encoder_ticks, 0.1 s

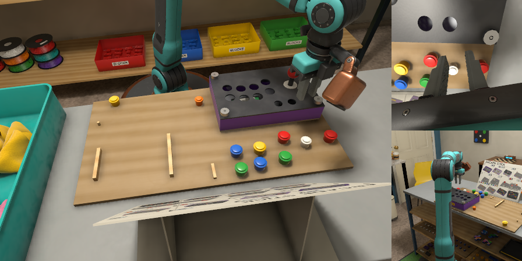R joints -13 8 91 1 81 18, 716 166 134, 0 1 -100, 9 100 1, 25. Camera 1073 -308 610, -61 25 -75, 45 89 -6
1895,2142,3086,2056,2967,2257,25

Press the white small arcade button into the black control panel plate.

1925,2196,3061,2050,2936,2318,25
